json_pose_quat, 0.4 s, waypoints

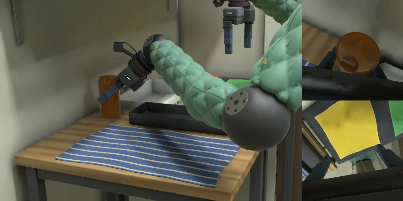R 541 47 1035, 0 0 -100, 0 -100 0, 110. L 795 371 922, 68 36 -64, 47 -88 0, 65. Camera -97 1258 1260, 61 -74 -28, -78 -62 -4
{"right": {"position": [0.541, 0.047, 1.035], "rotation": [0.001, 1.000, 0.000, -0.001], "gripper": 0.110}, "left": {"position": [0.795, 0.371, 0.922], "rotation": [0.102, -0.878, -0.221, -0.412], "gripper": 0.065}}

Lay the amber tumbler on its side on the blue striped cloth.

{"right": {"rotation": [0.000, 1.000, 0.000, -0.001]}, "left": {"rotation": [0.102, -0.878, -0.221, -0.411], "gripper": 0.051}}
